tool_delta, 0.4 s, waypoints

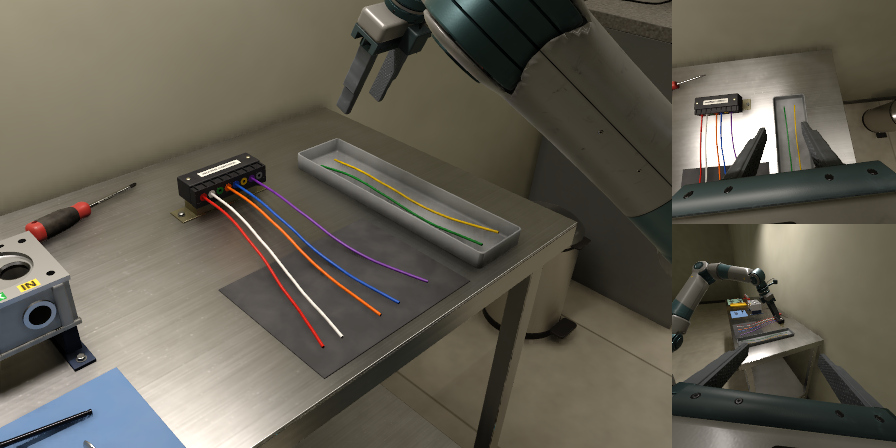R 600 233 1156, -91 32 -26, -24 12 96, 128. L 51 378 941, -30 90 30, 70 0 71, 64. Base. Camera 542, 1 55 84, 100 -3 0

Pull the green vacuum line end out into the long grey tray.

R500501500500500500500 L491499482500499500500 B500500500
